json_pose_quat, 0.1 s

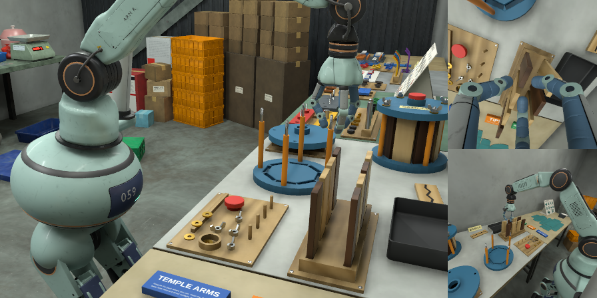R 555 95 230, -1 0 -100, 99 -14 -1, 33, tips 0 -25 147, 21 12 146, -21 12 147. Base. Camera 698 -905 516, -36 87 -33, 92 38 0
{"arm": {"position": [0.555, 0.095, 0.230], "rotation": [0.003, -0.756, -0.654, 0.004], "gripper": 0.033, "thumb": [0.000, -0.025, 0.147], "index": [0.021, 0.012, 0.146], "middle": [-0.021, 0.012, 0.147]}, "base": [0.000, 0.000, 0.000]}

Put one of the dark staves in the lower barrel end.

{"arm": {"position": [0.564, 0.088, 0.214], "rotation": [0.003, -0.712, -0.702, 0.004], "middle": [-0.021, 0.013, 0.147]}}
